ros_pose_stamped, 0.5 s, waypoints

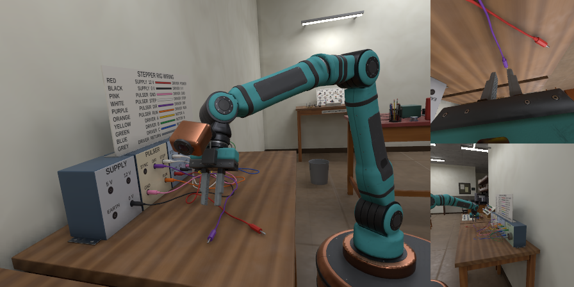R 353 716 73, -13 45 -88, -96 -28 -1, 22. Camera 3 1161 310, 58 -80 -18, -81 -57 -9
pose: {position: {x: 0.3535, y: 0.7163, z: 0.0733}, orientation: {x: -0.778, y: 0.580, z: 0.193, w: 0.148}}
gripper: {position: 0.0220}

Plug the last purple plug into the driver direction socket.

pose: {position: {x: 0.3454, y: 0.7281, z: 0.0710}, orientation: {x: -0.792, y: 0.560, z: 0.198, w: 0.139}}
